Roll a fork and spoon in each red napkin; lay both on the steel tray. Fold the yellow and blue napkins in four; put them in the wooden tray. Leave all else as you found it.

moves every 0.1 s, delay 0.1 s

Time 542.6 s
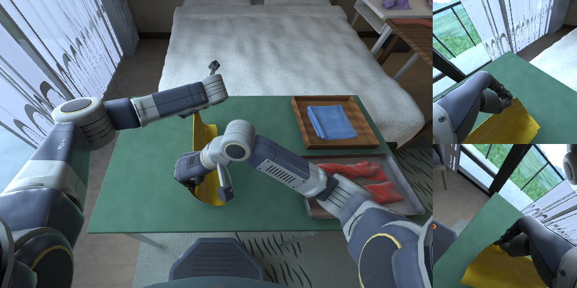C555 R481637304499600500400499499000t513542624i523544623m504551625r490543556l478542551e576618295 L476637377511594532597497475000t515461625i525453625m506451625r490457556l478458551e430584320 E500557

R482515500500499498500 L483516502498499499500e478501493
R482516500500499498500 L484516502
R482516501501500498500 L483516502499499499500
R482516501500500498500 L483516501499499499500
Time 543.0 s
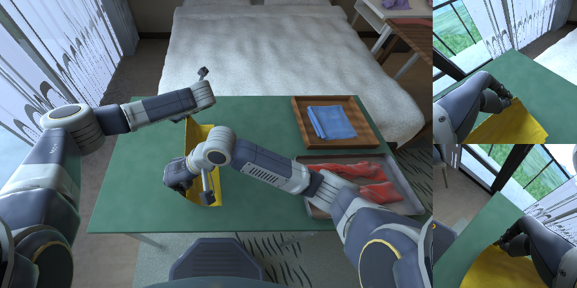C555 R474643303502600500400502498000t513542624i523544623m504551625r490543556l478542551e570618298 L468643377512594531597495476000t515461625i525453625m506451625r490457556l478458551e425586317 E500557

R482515500500499498500 L484515501498499499500
R482515500500499498500 L484516501498499499500
R482516500500499498500 L483516502498499499500
R482516500500499498500 L483516502498499499500e480502489
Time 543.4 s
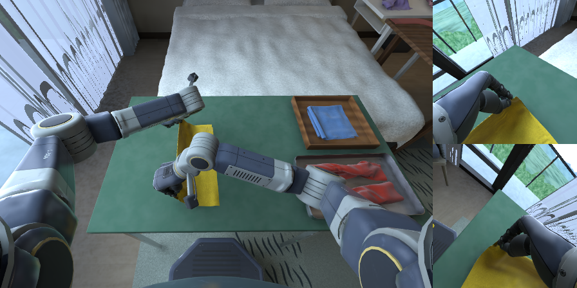C555 R466649303506600500400506497000t513542624i523544623m504551625r490543556l478542551e563617301 L460649376513595529597493478000t515461625i525453625m506451625r490457556l478458551e420589314 E500557

R483516501501499498500 L484516502498498499500e481501490
R484514501 L486515502e482502490
R486513500500500499500 L488513501499499499500e483502490
R490510500500500499500 L491510502
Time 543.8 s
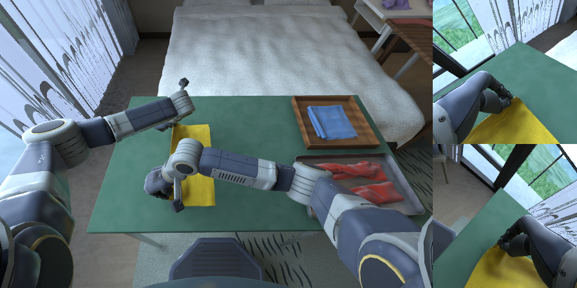C556 R459654302508600501400508496000t513542624i523544623m504551625r490543556l478542551e557616302 L453654376514595527598491480000t515461625i525453625m506451625r490457556l478458551e416590311 E500557

R493508501500499499500 L494508502499500500500
hold
L500503503
hold
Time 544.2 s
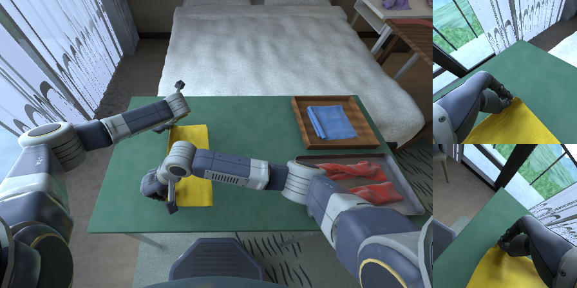C555 R457656302509600501401509495000t513542624i523544623m504551625r490543556l478542551e555616303 L452656376514595527598491480000t515461625i525453625m506451625r490457556l478458551e415591310 E500557

hold
R500502501
hold
R499503501 L501504502499499500500
R499504501500500499500 L500505503
R498505501 L499506503499500499500
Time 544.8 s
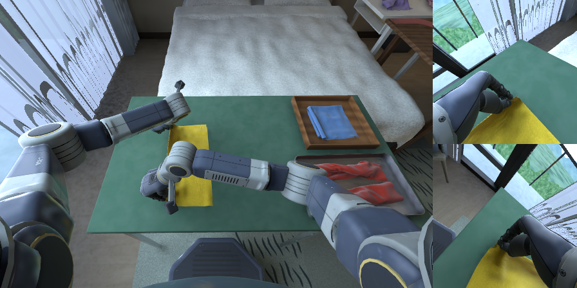C555 R457656302509600501401509495000t513542624i523544623m504551625r490543556l478542551e554616303 L451656376514595526598491481000t515461625i525453625m506451625r490457556l478458551e416591311 E500557

R497506501499500499500 L498506503498500499500
R496508501499500499500 L498507503498499499500
R496508501500500498500 L498508503498499500500
R496508501 L497508503498500500500
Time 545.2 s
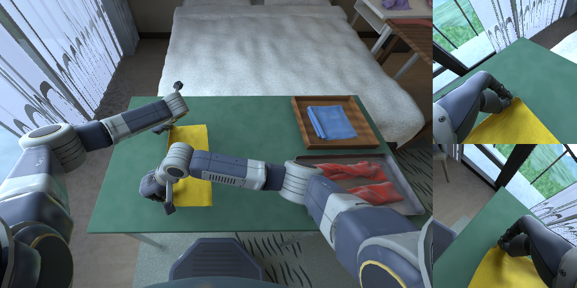C555 R456658302511599500401511496000t513542624i523544623m504551625r490543556l478542551e552615303 L450658376515596524598489482000t515461625i525453625m506451625r490457556l478458551e416592310 E500557

R497507501500500499500 L498507503498500499500
R498506501 L498506503498499499500
R498504501 L499505502
R499503501 L501504502
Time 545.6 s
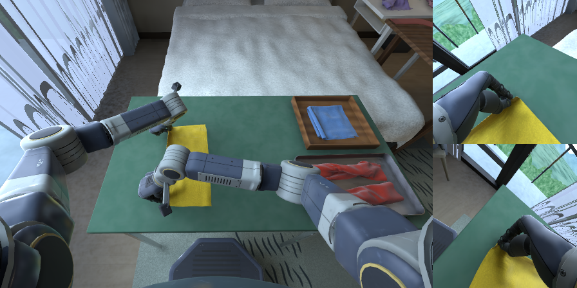C555 R455660302512599500401512496000t513542624i523544623m504551625r490543556l478542551e551615303 L449660376516596522598487483000t515461625i525453625m506451625r490457556l478458551e415593310 E500557

hold
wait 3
R501503501
hold
R501502501
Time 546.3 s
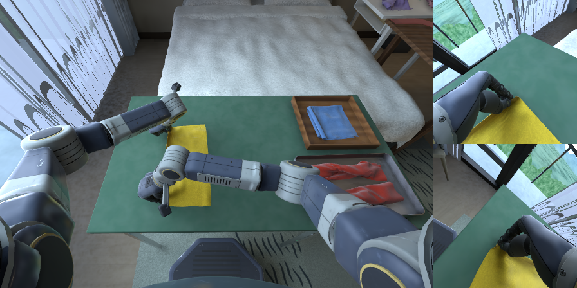C555 R455661301512599500401512496000t513542624i523544623m504551625r490543556l478542551e551616303 L449660375516596522598487483000t515461625i525453625m506451625r490457556l478458551e415593310 E500557

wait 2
R499502502 L500502503
R498501502t504511495i500501500m502495497r500499502l500499501 L499502503t502486495i498502499m500503497r500501502l500501501
R498501501t503496499i502513502m502507499r501497506l501498505 L499502503t501501498i500488502m500491499r500502505l501502505
R498501501t502485501i502521503m502516500r500498509l501497506 L499502503t500512500i500482501m500482500r500504507
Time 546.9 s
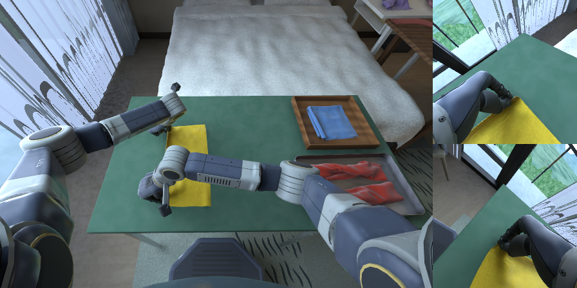C555 R454660301512599500401512496000t513542624i523545624m505552625r490543557l478541551e551615303 L448660375516596522598487483000t515461625i525452625m506450625r490457557l478459552e415593309 E500557

R498501501t501482501i501520501m501516500r500499507l501498507 L499501503t501515500i500480500m500482501r500502507l501501507
Ri500514500r500500504 Li499486498m500489501
R499501502t500495500m500503500r500500502 L499502502t500505500i499493499r500499503
R498501502 L499502502i500499500r500500502
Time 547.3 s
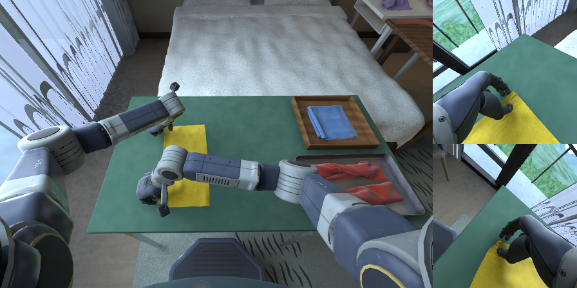C555 R454660301512599500401512496027t515525624i524567626m506569625r490541565l479539559e550615303 L447660375516596522598487483028t515475624i524432625m506431625r490460565l479461559e414592309 E500557

R498501501 L499502503r500500501
R498501501 L499502503
hold
hold
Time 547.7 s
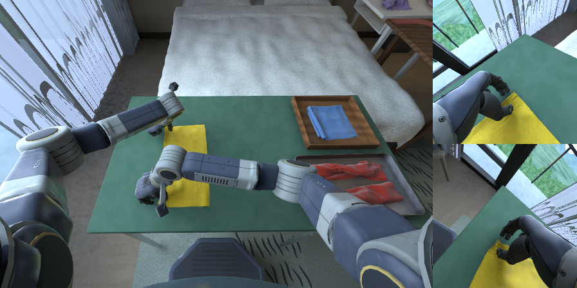C555 R453660301512599500401512496028t515525624i524568626m506568625r490541566l479539559e549615304 L446660375516596522598487483029t515475624i524432625m506431625r490460566l479461559e414592309 E500557

hold
hold
L502502503
hold
L502502503
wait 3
R500497501500501500500t500494500i500506500m500506500 L501497503499501501500t500506500i500494500m500494500
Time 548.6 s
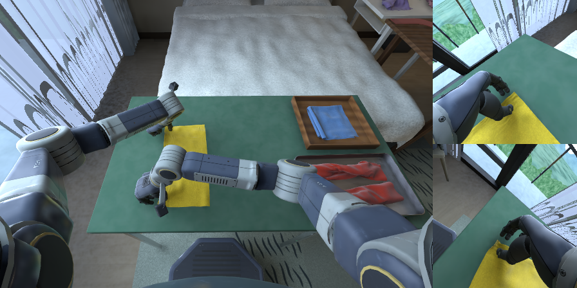C555 R453660301512599500401512496028t515525624i524568626m506568625r490541566l479539559e549615304 L447660375516596522598487483029t515475624i524432625m506431625r490460566l479461559e414592309 E500557

R500491501500502501500 L501490503499503502500
R502484503500504502500e502498503 L501484502500504503500e483487496
R505481504500506502500 L500481501501505503500m500499500e481485495
R512483509499509502500 L498484498500510503500e475486490
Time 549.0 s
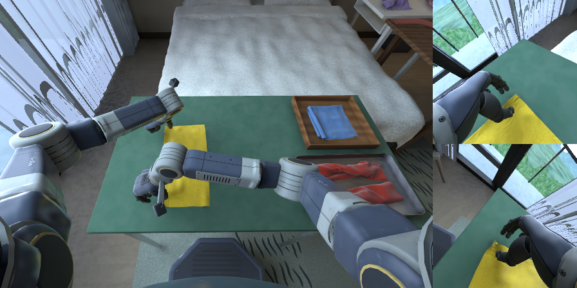C556 R453653302509600500400509502039t515520624i524574626m506574625r490541566l479539559e551614305 L446653375514597521597491477040t515481624i524426625m506426625r490460566l479461559e412588310 E500557

R520487514498513503500 L495487495500515503500
R526490518498516503500 L494490493500517503500
R528491519498516503500 L493491492500518502500
R529492519499516503500 L493492491500518502500
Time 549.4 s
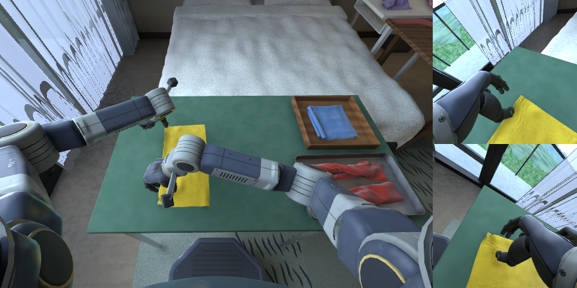C555 R463647308504600496403505524039t515520624i524574626m506574625r490541566l479539559e561618300 L443647371515597518589495455040t515481624i524426625m506426625r490460566l479461559e402584304 E500557

R529492519499516502500 L492492491500518503500e469483476
R529492519498516502500 L492493491500518503500e470481475
R529493519498516502500 L492493491500517503500e471483473
R528494519498516503500 L494493491500517502500e472482472
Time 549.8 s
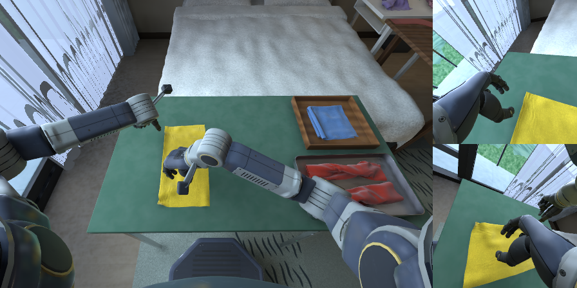C555 R476643316498600493412501547039t515520624i524574626m506574625r490541566l479539559e569622292 L440643366515598515574499433040t515481624i524426625m506426625r490460566l479461559e393579297 E500557

R527495520498516502500 L495494490500518502500
R527498521499517502500 L496498487500518502500
R526500522499518501500 L497501484500518501500
R526502521499518501500 L498501483500518501500e477481465
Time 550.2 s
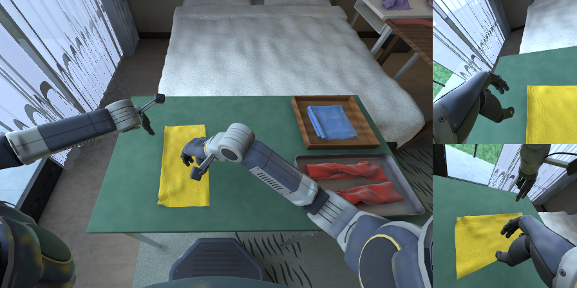C555 R487641324492599493427500568039t515520624i524574626m506574625r490541566l479539559e573625284 L438641359516598511553501415040t515481624i524426625m506426625r490460566l479460559e385574287 E500557

R526502521500518501500e504508477 L498501484500519501500
R526502522500518501500e502508478 L498502484500519502500
R526502522499518501500 L499502483500518502500
R525503522499518501500 L499502483499518501500
